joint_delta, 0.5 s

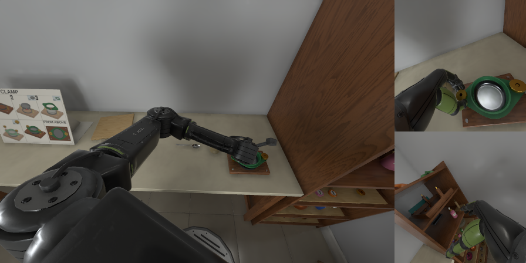R joints -44 32 112 138 102 -75 70, 207 -456 430, 80 47 -37, 53 -85 6, 96, tips 15 -12 123, 21 106 124, 4 106 125, -13 107 122, -28 104 102. L joints 69 21 -93 104 31 -99 129, 491 50 86, 17 -16 -97, -75 -66 -2, 24, tips 15 -28 124, 23 -65 125, 5 -68 125, -10 -43 56, -22 -42 51. Torso joints 451. Base. Head 29 47. Camera 90 37 620, 59 33 -73, 49 -87 0

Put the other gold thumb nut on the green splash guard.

R500500500501500500501500t500500500 L488499494491488510503485t502481494i498507498m500511496r500500500l500500500 B500500500
